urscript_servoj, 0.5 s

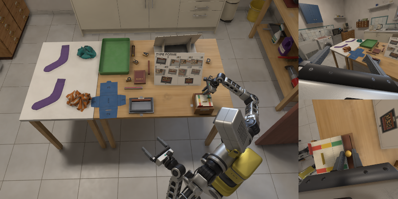R joints 43 60 -27 95 -99 88 -28, 492 -338 123, 28 32 -91, 75 -66 0, 24. L joints -11 71 68 142 -113 71 18, 367 364 448, 100 1 -7, -2 -94 -33, 110. Torso joints 388. Base. Camera 42 670 1651, 39 -35 -85, -67 -74 0
servoj([0.7523, 1.0444, -0.4786, 1.6578, -1.7306, 1.5418, -0.4844]) # right
rq_move(200) # right
servoj([-0.1938, 1.2442, 1.1798, 2.4835, -1.9688, 1.2403, 0.3088]) # left
rq_move(0) # left
set_torso([0.388])
set_base([0.000, 0.000, 0.0000])

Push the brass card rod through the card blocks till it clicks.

servoj([0.8098, 1.0450, -0.4751, 1.6594, -1.7125, 1.5967, -0.4658]) # right
rq_move(191) # right
set_base([0.000, 0.000, 0.0002])
